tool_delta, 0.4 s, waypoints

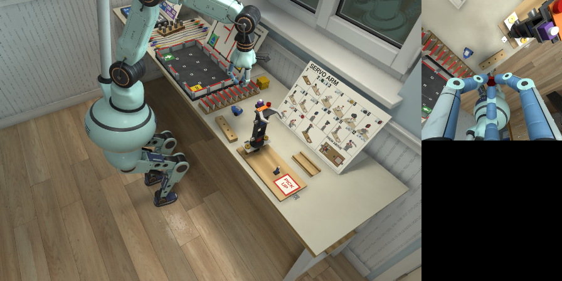R 132 698 928, 1 100 0, -62 0 -78, 14, tips 0 -16 146, 12 7 145, -13 7 145. Base. Camera 1734, 1 75 66, 100 -2 0

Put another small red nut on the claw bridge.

R586540478500501526486t500503498i496497498m504498498 B500500500
